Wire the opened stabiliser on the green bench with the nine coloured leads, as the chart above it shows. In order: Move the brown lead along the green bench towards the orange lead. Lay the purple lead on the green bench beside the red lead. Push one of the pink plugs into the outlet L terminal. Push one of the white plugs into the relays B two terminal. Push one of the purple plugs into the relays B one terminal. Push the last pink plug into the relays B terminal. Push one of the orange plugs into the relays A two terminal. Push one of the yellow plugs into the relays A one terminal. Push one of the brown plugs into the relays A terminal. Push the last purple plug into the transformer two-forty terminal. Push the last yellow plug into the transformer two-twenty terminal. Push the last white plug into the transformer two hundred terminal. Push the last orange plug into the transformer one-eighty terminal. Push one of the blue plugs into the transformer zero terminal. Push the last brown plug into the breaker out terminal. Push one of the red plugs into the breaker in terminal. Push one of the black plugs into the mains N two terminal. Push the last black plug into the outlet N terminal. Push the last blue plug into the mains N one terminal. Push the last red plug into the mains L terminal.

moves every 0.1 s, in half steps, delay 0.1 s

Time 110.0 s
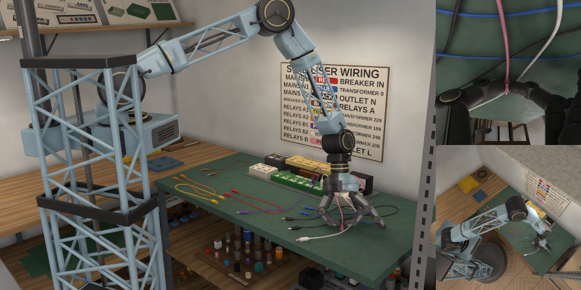C517 R597661545501595467595489470004t500483659i530617663m500510660r470618662e542494570

R499464498i500492505r500492505
R500452500i500492505r500492505
R500448500i500492505r500492505
R498458501i500492505r500492504
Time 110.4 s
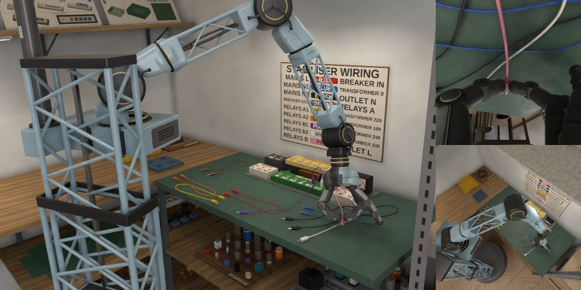C517 R597655545501595468595489470004t500483659i530607670m500510660r470608669e540488569

Ri500492504r500492504
R500496500i500494503r500493504
hold
Ri500496502r500496503
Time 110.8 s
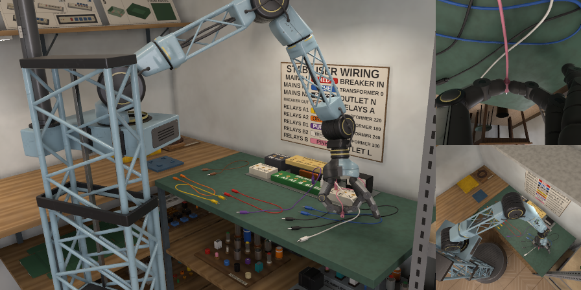C517 R597649545501595468595489470004t500483659i530598675m500510660r470599674e538484569

R498496501
R497472515506502498500
R492446532514506495500e476440468
R484436548524516482500
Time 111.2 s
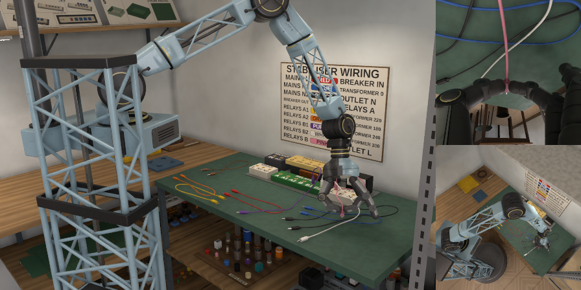C517 R596648546501595469595489469004t500483659i530595676m500510660r470595676e537482568

R479446561532526470500
R478458570534528462500
R478466570530528457500
R477474565521524459500
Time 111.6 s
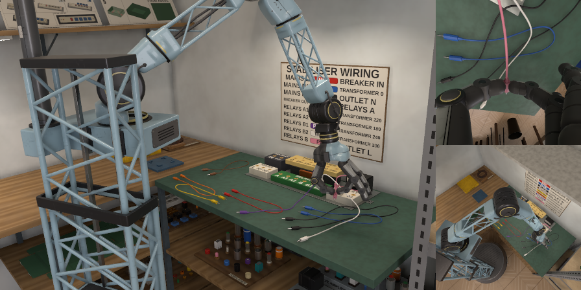C517 R593636559516598487586479453004t500483659i530595677m500510660r470595676e528466565

R478480560516518465500
R481484557511514469500e457494591
R481484567514518466500e459500587
R477482588520522460500
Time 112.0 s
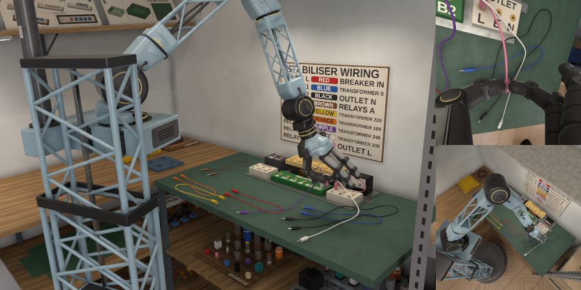C517 R589631572540592496571467438004t500483659i530594677m500510660r470595676e518461582

R474484604530524460500
R472490608536526462500
R476496599542526466500
R477502595544524469500
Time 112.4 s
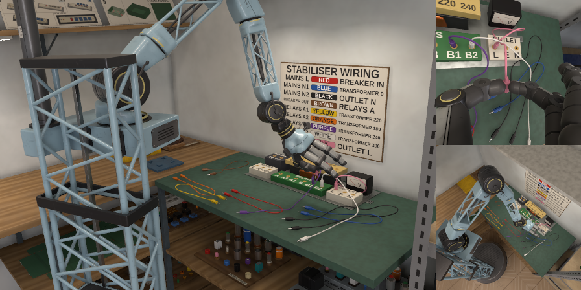C517 R584627594565576505546467417004t500483659i530594677m500510660r470595677e511464599

R481508590547526469500
R484514581546528467500
R487522578540528464500
R488528580534530459500
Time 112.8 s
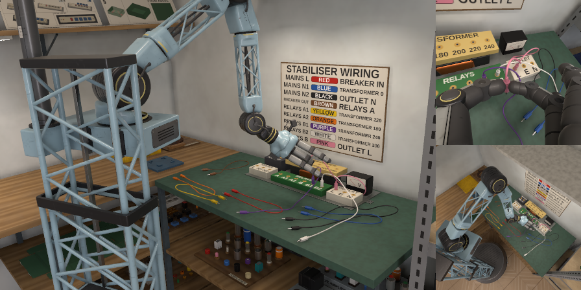C517 R581628610579560512525485404004t500483659i530594677m500510660r470595677e514472605

R491542583525530461500
R495558579514526466500
R502566562506516478500
R508564537503506490500
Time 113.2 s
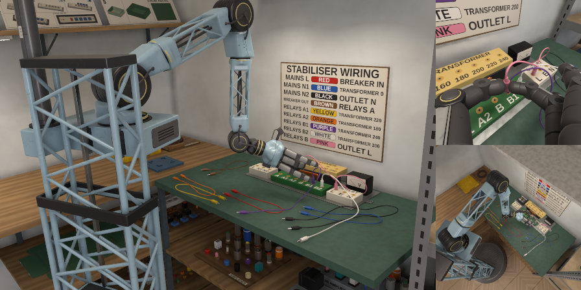C517 R579635626593536503503500400003t500483659i530594677m500510660r470595677e514495622

R508544514
R505520504
hold
R498500501
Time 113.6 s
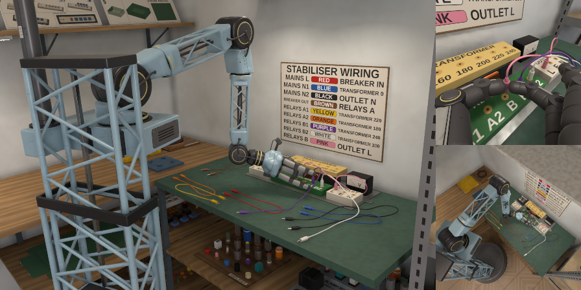C517 R581644630595532501500501400003t500483659i530594677m500510660r470595677e514507626

hold
R501504502502500499500
R502508503503500498500
R502512503
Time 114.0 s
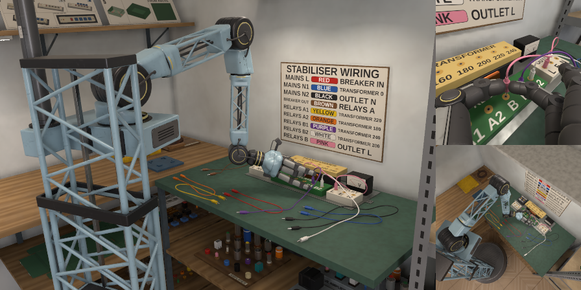C517 R581645631595532501501502400003t500483659i530594677m500510660r470595677e514507627

R501512502
R500512500
R500514500
R500516500
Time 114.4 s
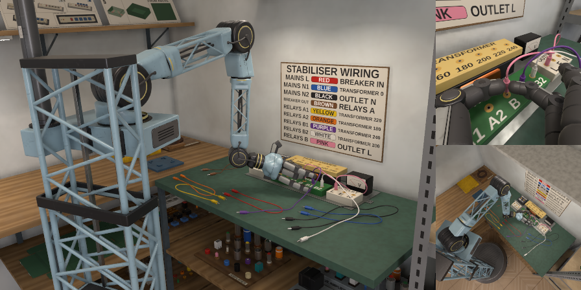C517 R581648631595531501501502400003t500483659i530594677m500510660r470595677e515510627

R500516500
R498514501500500500500
hold
Rt500517487m500476484
